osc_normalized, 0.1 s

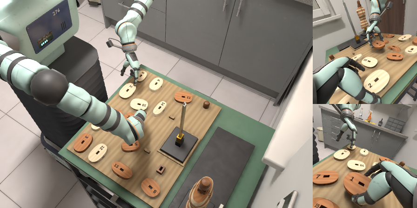R 463 -25 59, -45 5 -89, 12 99 0, 33, tips 12 8 104, 13 70 105, 5 37 53. L 323 130 68, -8 -45 -89, -98 19 0, 47, tips 12 1 105, 13 -80 105, 5 -37 62. Base. Camera 856 -448 983, -32 48 -82, 83 55 -1

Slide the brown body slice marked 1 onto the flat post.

[-0.009, -0.019, 0.032, -0.006, -0.003, -0.115, 0.54, 0.000, 0.000, 0.000, 0.000, 0.000, 0.000, 0.000, 0.000, 0.000, 0.000, 0.000, 0.000, 0.000, 0.000, 0.000, -0.17, 0.000, 0.000, 0.000, 0.000, 0.000, 0.000, 0.000, 0.000, 0.000, 0.000, 0.000, 0.000]
